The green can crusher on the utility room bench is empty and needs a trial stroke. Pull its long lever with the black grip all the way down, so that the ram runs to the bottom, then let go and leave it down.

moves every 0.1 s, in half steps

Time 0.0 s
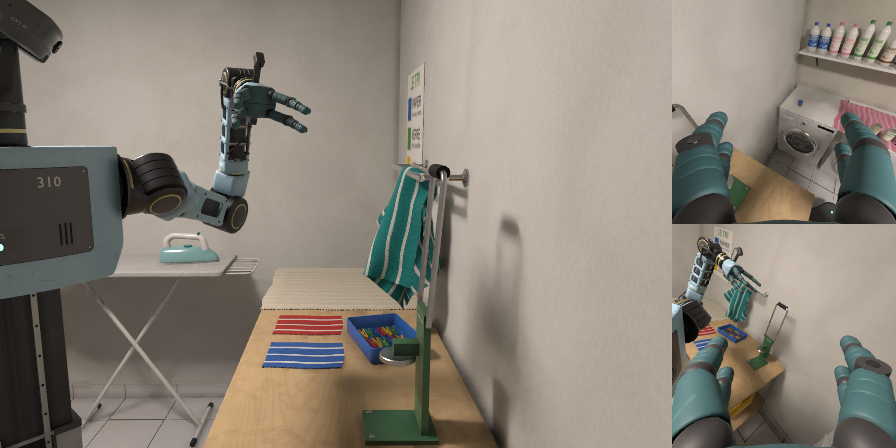C509 R408475391579515560561465429111t519434631i519566631m481566631r481434631e342538344 L472486493541536416411495454112t519566631i519434631m481434631r481566631e435539555

R496500500 L496498500
L504500498502502496500
L516504491506504492500
L535506486513506485500
L555508483519508479500
L573510484525508475500
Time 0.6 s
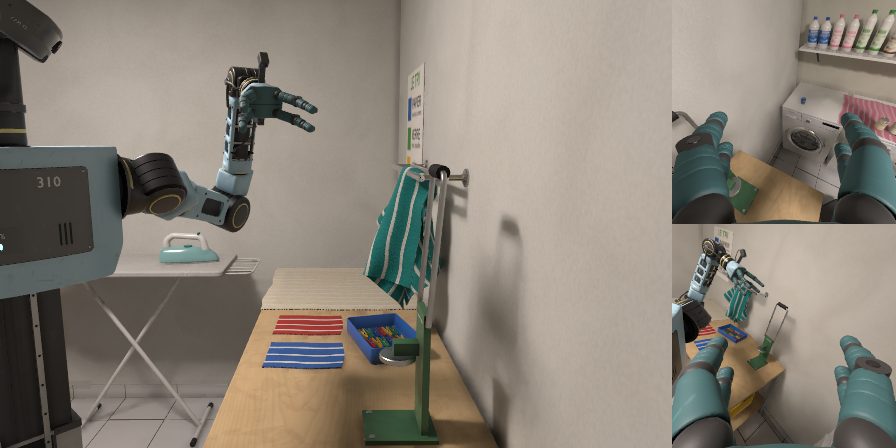C509 R408475391579515560561465429111t519434631i519566631m481566631r481434631e342539344 L477486491541538417410503457112t519566631i519434631m481434631r481566631e437537555

L590512490531508470500
L598514495537506470500
L602514499541504472500
L602514503543500474500
L602514507545498478500t500499500i500501500m500501500r500499500
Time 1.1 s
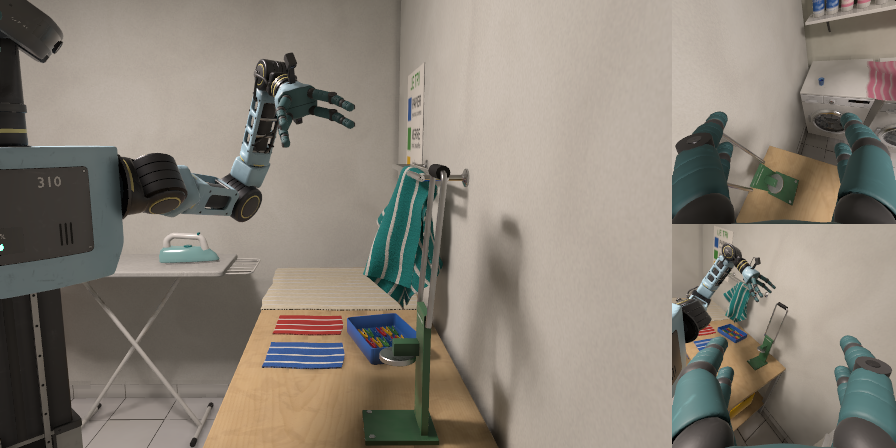C509 R408475391579515560561465429111t519434631i519566631m481566631r481434631e342539344 L496489490545549425411529465112t519566631i519434631m481434631r481566631e444530554

L601512509547496482500t500497501i500505502m500505502r500495502
L597512511549494486500t500492503i500513504m500513504r500487504
L593512514550492490500t500495502i500508503m500508503r500492503
L589512514550492494500t500483503i500526504m500526504r500474504
L583512514550492498500t500500498i500497497m500497497r500503497
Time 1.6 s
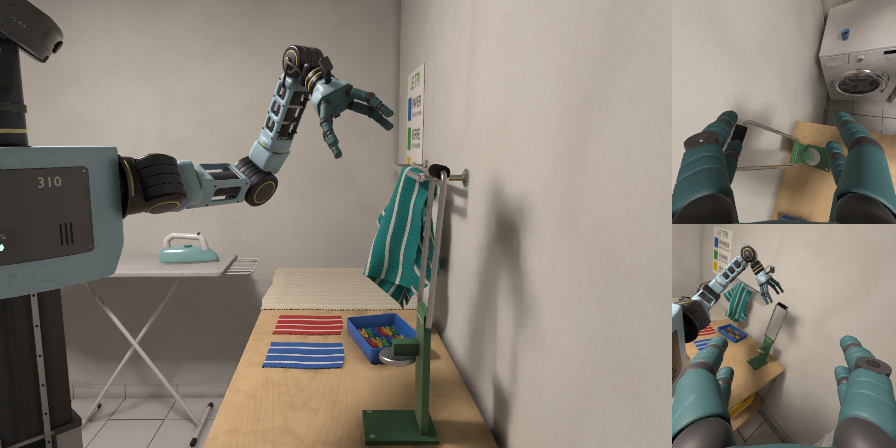C509 R408475391579515560561465429111t519434631i519566631m481566631r481434631e342539344 L516493492552566445415547476095t519557634i519446635m481446635r481554635e454520550

L579512514550490502500i500494496m500494496r500506496
L575512512550490504500t500505497i500490496m500490496r500510496
L573514512550490508500t500499499i500498498m500498498r500502498
L567514511549492510500t500497499i500502499m500502499r500498499
L563516511549492512500t500496499i500503499m500503499r500497499
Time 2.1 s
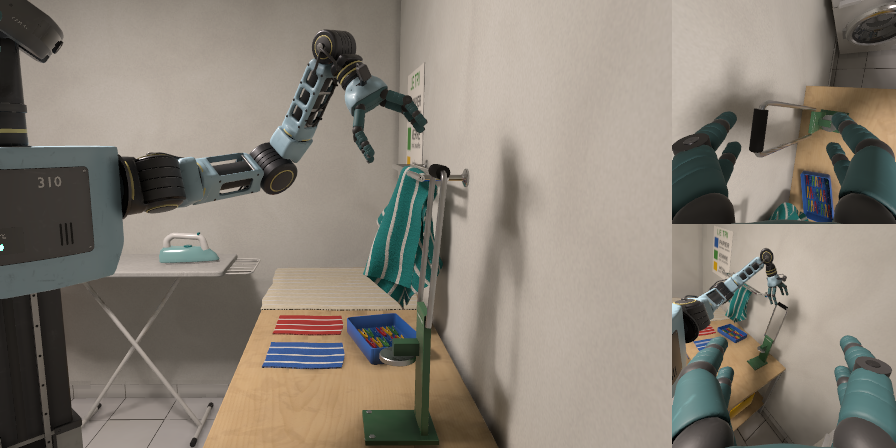C509 R408475391579515560561465429111t519434631i519566631m481566631r481434631e342539344 L532496495551581472414550488097t519556631i519444632m481444632r481556632e467512539

L559518511545492514500t500496500i500504500m500504500r500496500e547470436
L557520509543494514500t500494500i500504500m500504500r500496500e537464442
L559522513539494514500t500494500i500505500m500505500r500495500e531462446
L563528517535494512500t500495500
L563540517527496511500t500495500i500504500m500504500r500496500
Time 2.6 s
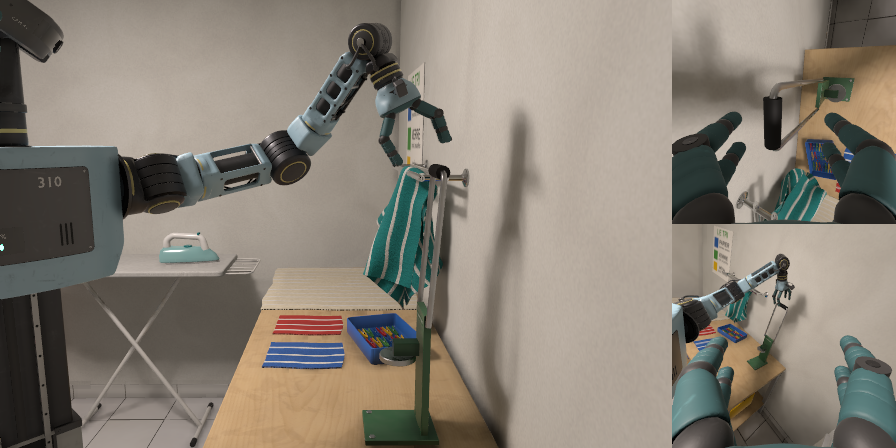C509 R408475391579515560561465429111t519434631i519566631m481566631r481434631e342538344 L545501498543590498410543498083t519549631i519449631m481449631r481551631e475505527

L555552513518498505500t500495500i500506500m500506500r500494500
L545558510510498502500t500495500i500511500m500511500r500489500
L532562508t500494500i500506500m500506500r500494500
L524558509t500488500i500512500m500512500r500488500
L518554505t500495500i500504500m500504500r500496500
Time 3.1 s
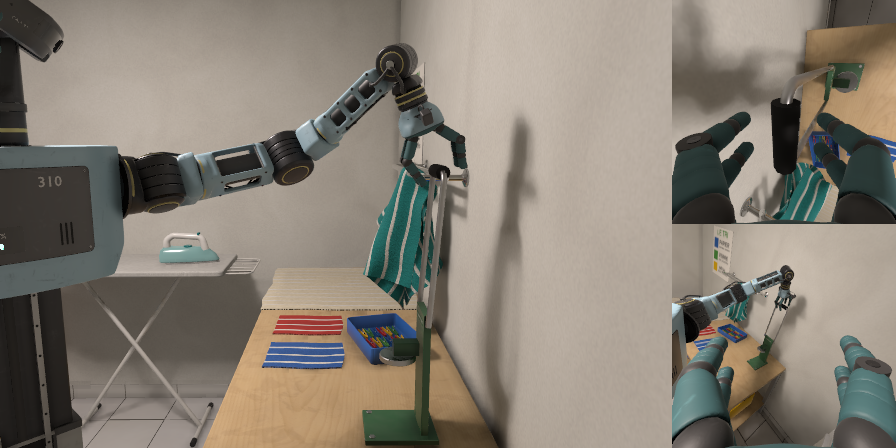C509 R408475391579515560561465429111t519434631i519566631m481566631r481434631e342538344 L554512500540591506408540500064t519539631i519459631m481459631r481541631e476506525

L514548503t500489499i500519498m500519498r500482498
L512542503t500495500i500505500m500505500r500495500
L508530502t500488500i500512500m500512500r500488500
Lt500489500i500511500m500511500r500489500
Lt500488500i500512500m500512500r500488500
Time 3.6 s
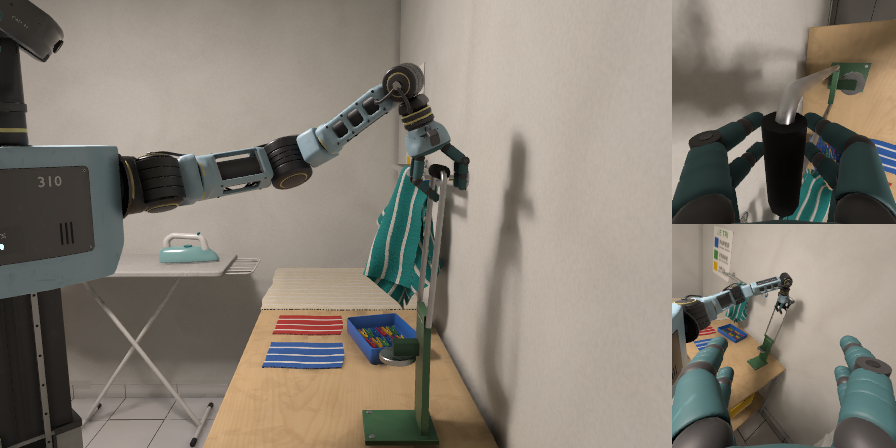C509 R408475391579515560561465429111t519434631i519566631m481566631r481434631e342538344 L557520501540591506409540500034t519525631i519474631m481474631r481526631e476509527

L496500502t500491498i500515496m500515496r500485496
Lt500478491i500532484m500532484r500468484
L496498500t500495499i500509498m500509498r500491498
Lt500488495i500517492m500517492r500483492
Lt500508505i500487507m500489506r500511506
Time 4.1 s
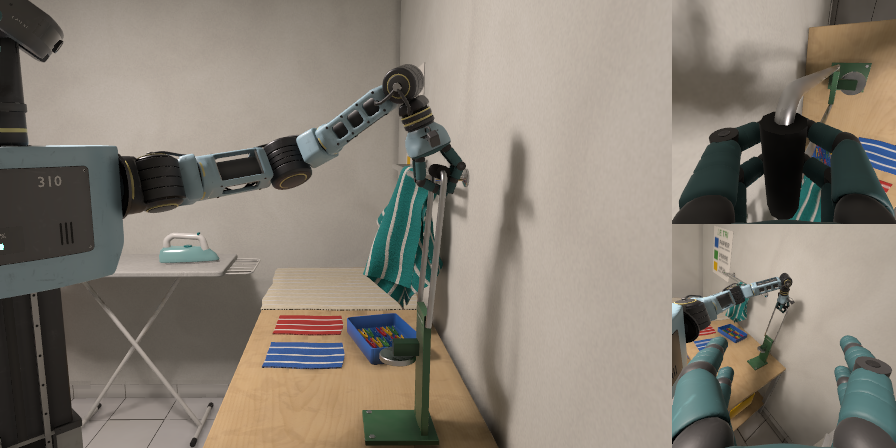C509 R408475391579515560561465429111t519434631i519566631m481566631r481434631e342538344 L557521501540591506409541500000t519509627i519496625m481494626r481506626e476509527

Lt500508504
L494496498i500487505
L492496498
Lt500501500
Lm500499500r500501500
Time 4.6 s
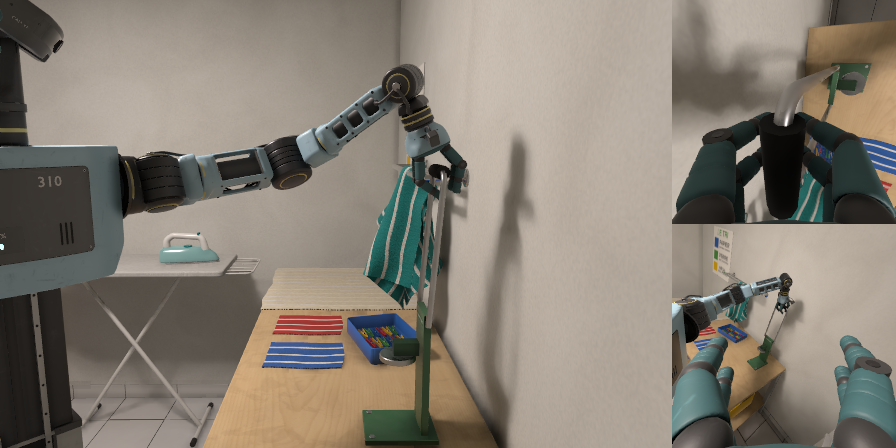C509 R408475391579515560561465429111t519434631i519566631m481566631r481434631e342538344 L557520501541591506409541500018t519517631i519483631m481484631r481516631e475509527

hold
hold
L480498501
L462498500
L434500501502500502500
L410506502502498502500
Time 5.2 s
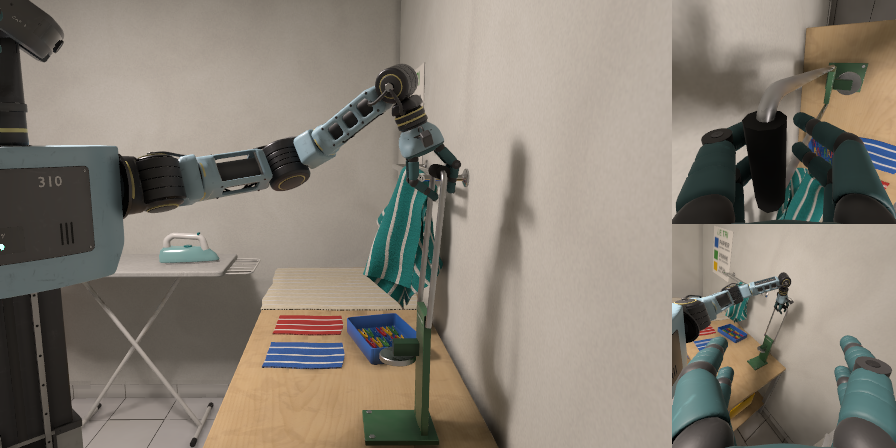C509 R408475391579515560561465429111t519434631i519566631m481566631r481434631e342538344 L553520501541591506409541500018t519517631i519483631m481483631r481517631e474510530

L386512502504498504500
L366520503504498504500
L356528501506498506500
L352538503506496508500e441534555
L356550503509496512500e440532549
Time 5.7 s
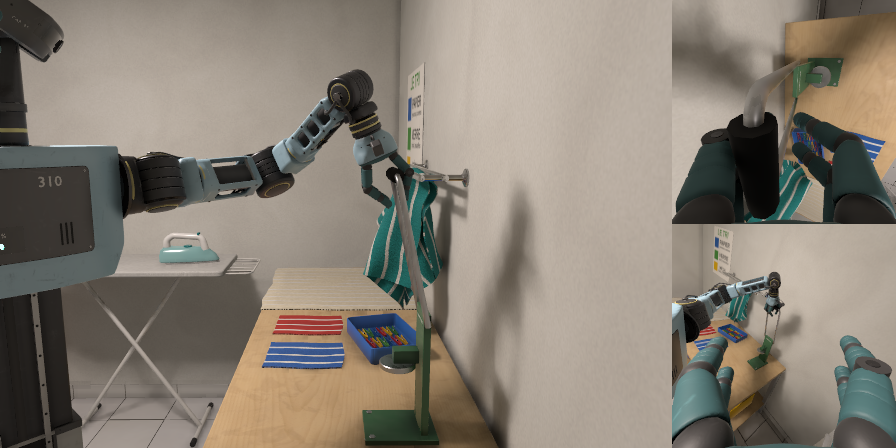C509 R408475391579515560561465429111t519434631i519566631m481566631r481434631e342538344 L529525501539591510408539500018t519517631i519483631m481482631r481517631e463516543

L360560503511496513500m500502499e442526545
R498498500 L364568503511496517500m500501500e438512545
L368576502513494519500i500501500e438504541
L372582504513494525500e442490535
Re498500500 L376586504516494531500e445474529
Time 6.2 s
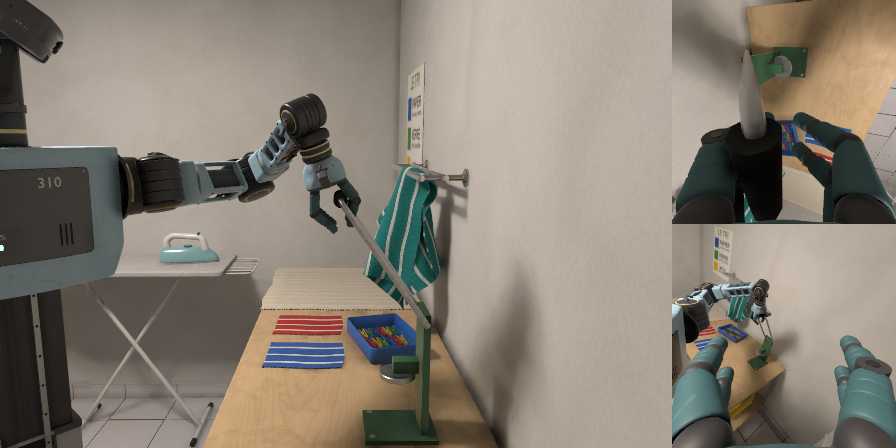C509 R408475391579515560561465429111t519434631i519566631m481566631r481434631e342538344 L503538502530594518405531500018t519517631i519483631m481483631r481517631e451519552

L384592506516496537500e453460522
L390596505518496543500e467442514
L400602505516498547500e482438503
L408606504516498549500e500430492
L416614504512500547500e513444485
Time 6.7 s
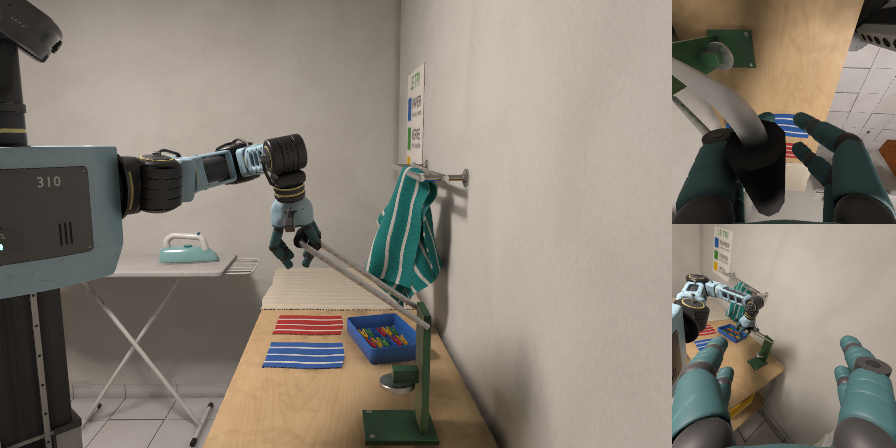C509 R408475391579515560561465429111t519434631i519566631m481566631r481434631e342538344 L482558503504595530400504500018t519517631i519483631m481483631r481517631e445509555

L424620504510500544500
L434628503508500532500
L444634503505500520500
L458640500502500504500
L470642499500500490500
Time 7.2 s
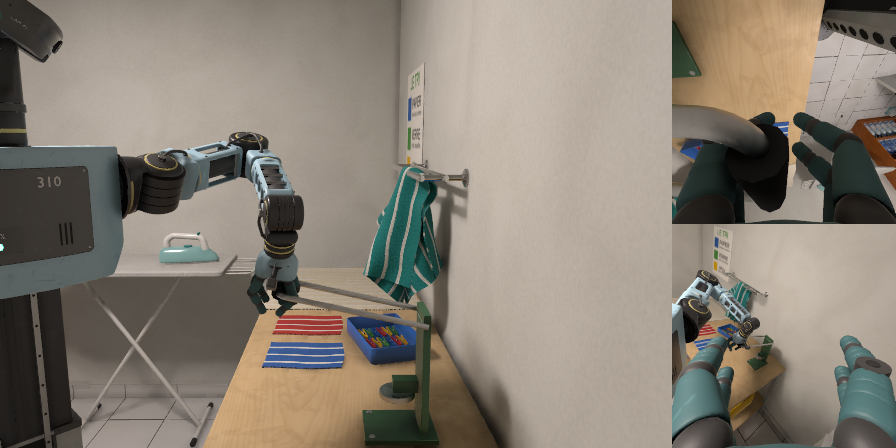C509 R408475391579515560561465429111t519434631i519566631m481566631r481434631e342538344 L469583504485592536401484500018t519517631i519483631m481483631r481517631e452505550

L486642499499500474500
L500638500498500466500
L512626499498502462500
L516610499498502464500
L518590499497502470500m500501499
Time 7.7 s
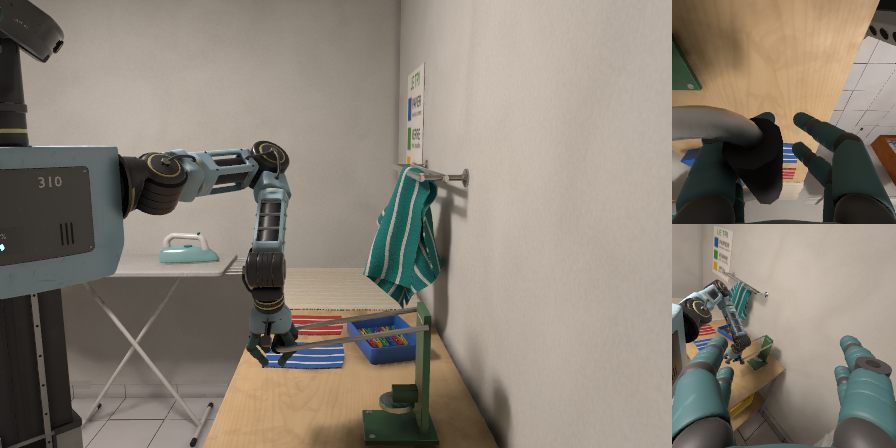C509 R408475391579515560561465429111t519434631i519566631m481566631r481434631e342538344 L470608504500593537400500500018t519517631i519483631m481482632r481517631e462512544

L516574499497502474500
L514558499499500480500m500502499
L512546499499500482500m500503499
L510534500499500486500
L508526500499502488500m500504499
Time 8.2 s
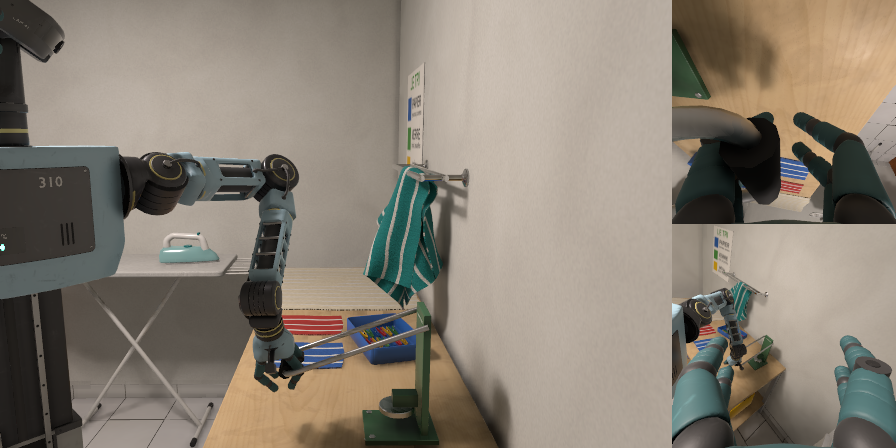C509 R408475391579515560561465429111t519434631i519566631m481566631r481434631e342538344 L475623504514592536401515499019t519517631i519482631m481481631r481517631e466519540

L504516500
L500508500i500502500m500504499
Li500503500m500503500
hold
Li500504500m500502500
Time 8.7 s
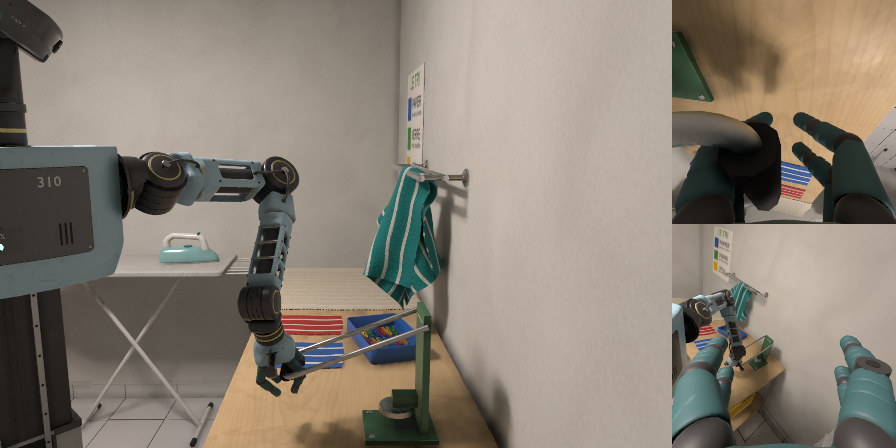C509 R408475391579515560561465429111t519434631i519566631m481566631r481434631e342538344 L475624503516592535402518499020t519517631i519481631m481484631r481517631e467520539

hold
Lt500506500i500499500m500494500r500506500
L496494498t500518500i500484500m500480500r500518500
L496486496t500505500i500495499m500491500r500505500
L500474490502502500500t500511500i500485499m500486500r500512500
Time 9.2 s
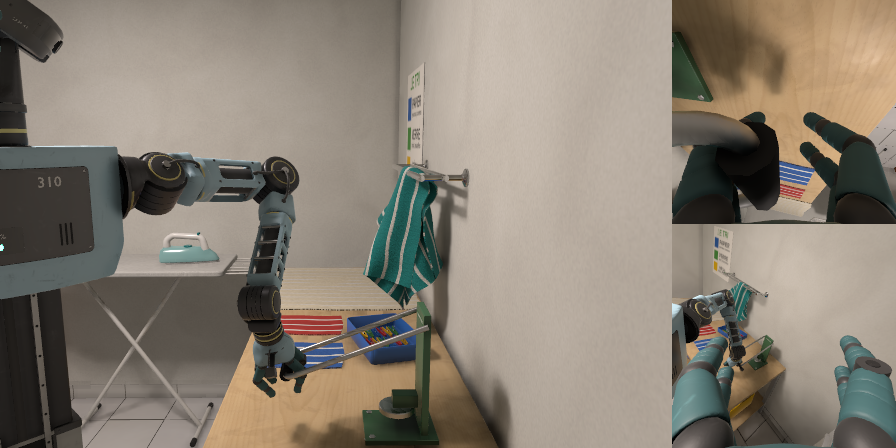C509 R408475391579515560561465429111t519434631i519566631m481566631r481434631e342538344 L475624503516592535402518499041t519529631i519472632m481473631r481527632e467520539

L501460486502500502500t500504500i500492499m500495500r500505500
L503442480t500516500i500482499m500484500r500517500
L505426474502500504500t500525500i500477500m500475500r500526500
L506406466500500506500t500524500i500479500m500476500r500525500
L508390460500500508500t500515499r500517499
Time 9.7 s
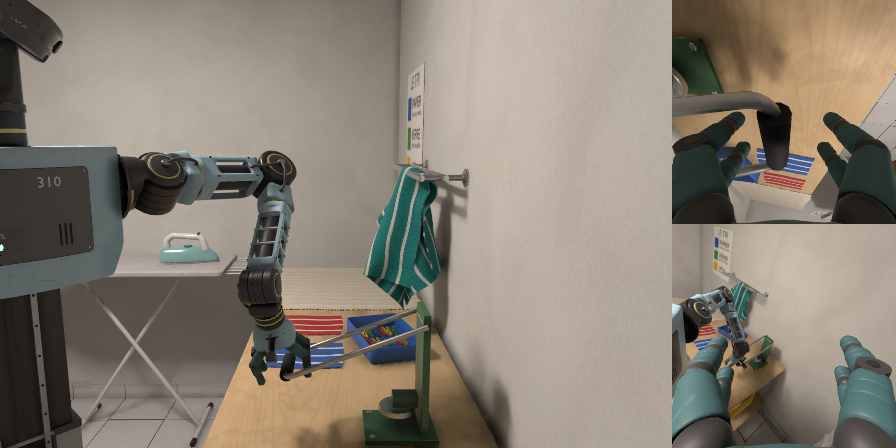C509 R408475391579515560561465429111t519434631i519566631m481566631r481434631e342538344 L476613499514592536401515500088t519553632i519449632m481450632r481550632e465517541

L510384457500500508500m500492499e488484511
L512388459500500508500e490492508
L510406465
L509426474500500506500
L505452484
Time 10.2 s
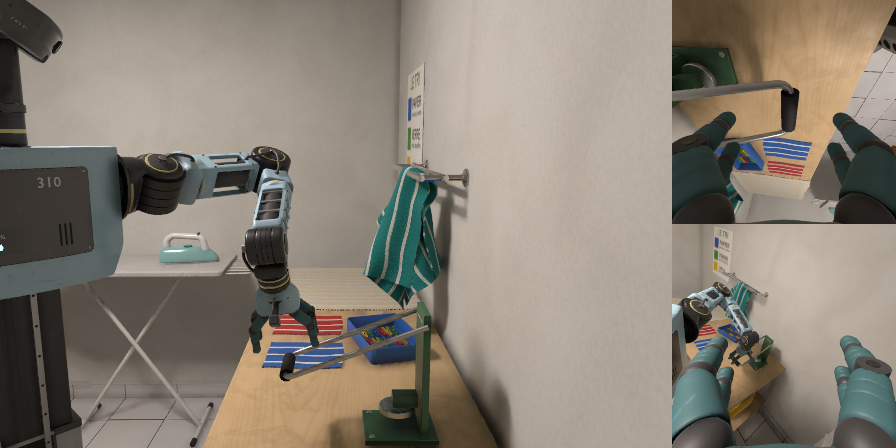C509 R408475391579515560561465429111t519434631i519566631m481566631r481434631e342538344 L478594492510593535401511500099t519558631i519443631m481442631r481558631e463514543

hold
hold
hold
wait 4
L500500502
hold
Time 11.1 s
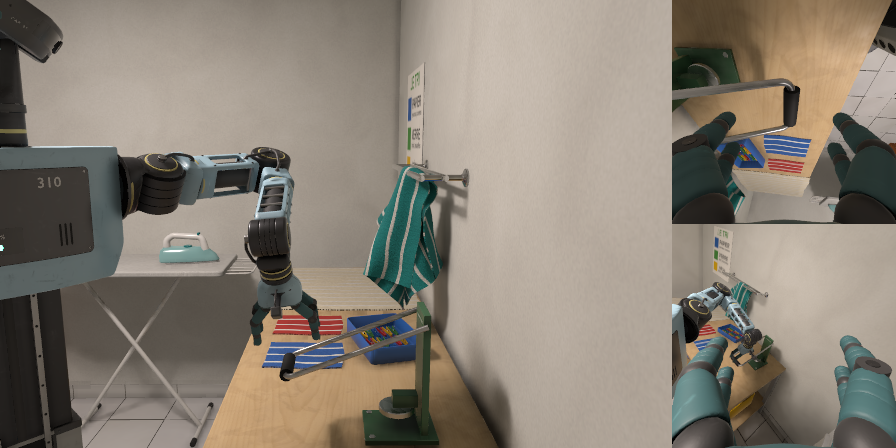C509 R408475391579515560561465429111t519434631i519566631m481566631r481434631e342538344 L479590490509593536400510500099t519558631i519443631m481442631r481558631e463514543

hold
hold
hold
hold
hold
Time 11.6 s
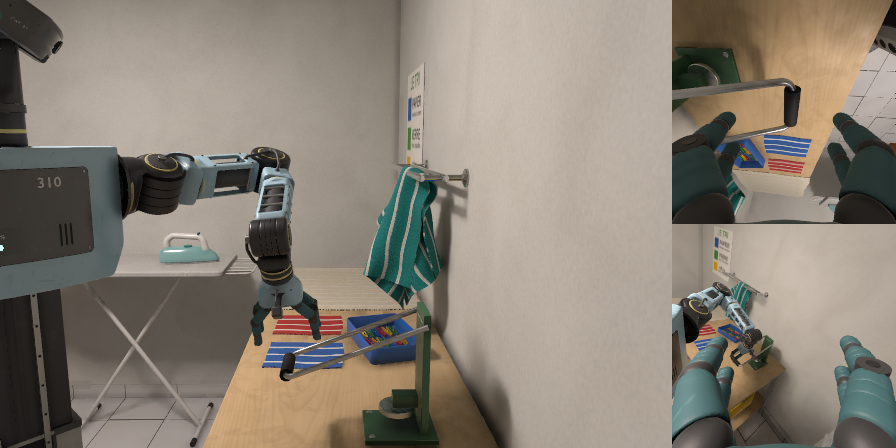C509 R408475391579515560561465429111t519434631i519566631m481566631r481434631e342538344 L479590491509593536400510500099t519558631i519443631m481442631r481558631e463514543

hold
hold
hold
hold
hold
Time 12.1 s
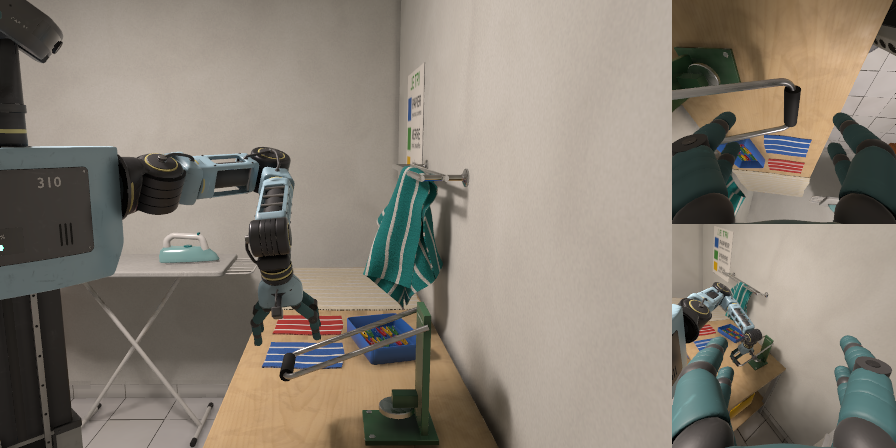C509 R408475391579515560561465429111t519434631i519566631m481566631r481434631e342538344 L479590491509593536400510500099t519558631i519443631m481442631r481558631e463514543

done
